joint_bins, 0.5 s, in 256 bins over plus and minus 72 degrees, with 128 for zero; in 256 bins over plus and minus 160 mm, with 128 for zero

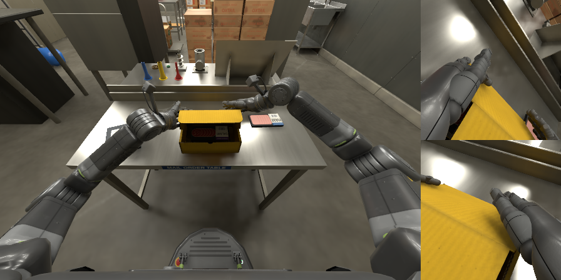R joints 66 39 -55 96 77 -67 49, 525 -81 134, -26 53 -81, 96 22 -17, 29, tips 56 104 74, 27 144 96, 4 153 102, -17 145 98, -40 123 85. L joints 45 36 -43 117 32 -63 136, 545 63 165, 41 -88 -25, -72 -48 50, 6, tips 55 -104 75, 20 -96 125, 4 -154 102, -17 -145 97, -40 -123 85. Torso joints 281. Base. Head 0 47. Camera 96 0 527, 64 0 -76, 0 -100 0

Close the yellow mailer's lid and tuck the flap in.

133 117 122 109 134 119 91 79 128 128 128 128 128 128 128 128 128 128 128 128 128 128 128 148 134 125 127 145 117 103 17 128 128 128 128 128 128 128 128 128 128 128 128 128 128 128 128 128 128 128 128 128
